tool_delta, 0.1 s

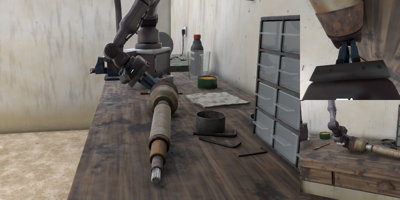R 3 207 1021, 76 65 2, -65 75 9, 9. Camera 1169, -1 25 97, 100 2 0

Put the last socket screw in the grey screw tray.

R498500500500500500491
